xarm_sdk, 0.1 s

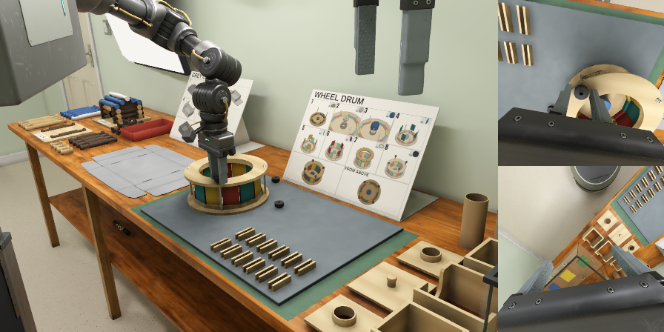R 540 -284 472, 0 0 -100, 0 100 0, 110. L 365 359 118, 0 0 -100, -47 88 0, 34. Base. Camera 358 -732 552, 7 93 -35, 99 -10 -6
right.set_servo_cartesian([539.8, -284.5, 471.5, 180.0, 0.0, 180.0])
right.set_gripper_position(850)
left.set_servo_cartesian([364.8, 359.1, 117.7, 179.9, 0.0, -151.8])
left.set_gripper_position(262)
base.move(0.0, 0.0, 0.0)

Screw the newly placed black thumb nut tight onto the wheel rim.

right.set_servo_cartesian([539.7, -284.2, 471.6, 180.0, 0.0, 180.0])
left.set_servo_cartesian([364.6, 359.4, 118.4, 179.9, 0.0, -148.9])
